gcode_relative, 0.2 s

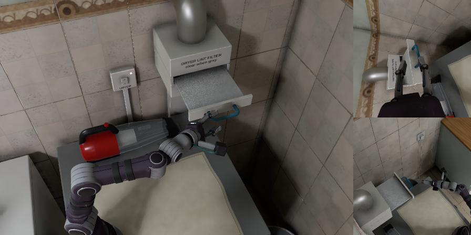R 380 86 377, 79 50 -35, 1 -58 -81, 29. Camera 106 -420 1044, 21 62 -75, 94 -33 -1

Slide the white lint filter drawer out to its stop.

G91 G1 X-1.1 Y-1.3 Z1.0
